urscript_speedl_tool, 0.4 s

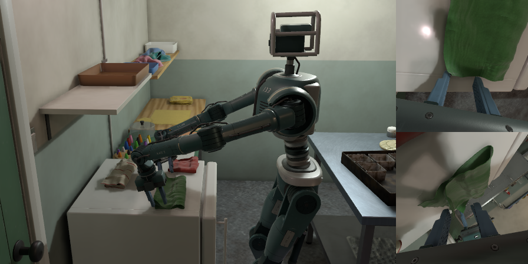R -143 720 1587, 17 48 -86, 90 -42 -6, 40. L -154 740 1348, 28 96 3, 96 -28 -7, 39. Base. Camera 773, 0 32 95, 100 0 0

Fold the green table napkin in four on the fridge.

speedl(in_tool([-0.001, -0.008, -0.004, 0.00, 0.00, -0.02]), a=5) # right
rq_move(162) # right
speedl(in_tool([0.000, -0.009, -0.003, 0.01, 0.00, 0.00]), a=5) # left
rq_move(164) # left
set_base([0.000, 0.000, 0.000])
